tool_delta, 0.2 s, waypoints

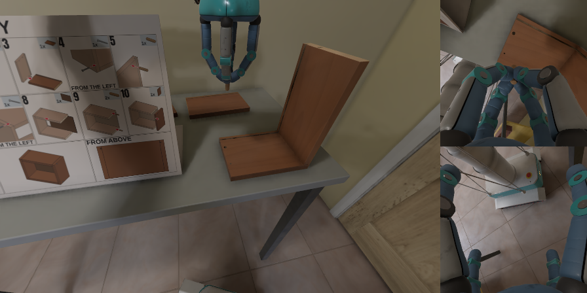R 468 186 93, -68 72 -15, 68 69 23, 126, tips 0 -72 123, 72 0 123, 0 72 123, -72 0 123. L 13 93 285, 0 100 1, 15 0 99, 1, tips 0 7 122, 7 0 121, 0 -7 122, -8 0 122. Base. Head 13 42. Camera 281, 0 68 74, 100 0 0

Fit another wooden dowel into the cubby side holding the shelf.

R500500501499500500500t500499500i500500500m500499500r500500500 L499500600500499497499t500476481i469502473m500534467r535501467 B500500500
